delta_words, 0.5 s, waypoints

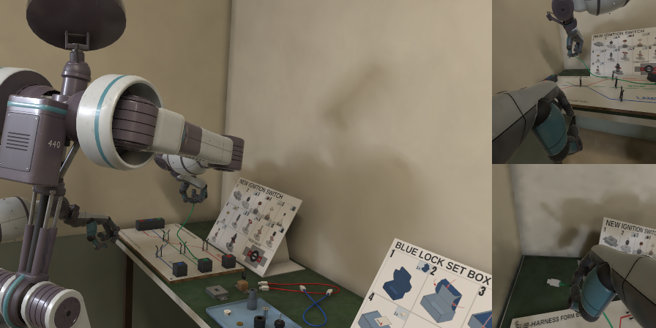R -188 543 2081, -1 97 25, 100 0 7, 0, tips 25 46 133, 29 64 136, 9 55 79. L -469 650 1793, 50 86 -8, -46 19 -87, 10, tips 24 -37 134, 26 -79 135, 8 -54 93. Base. Camera 1481, 1 17 99, 100 -6 0

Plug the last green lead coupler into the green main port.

R left 1 down 78 away 23 cw 2 open 1t501507497i501492495m500500500 L right 0 tipaway 0t500499499i500500500m500500500 B500500500
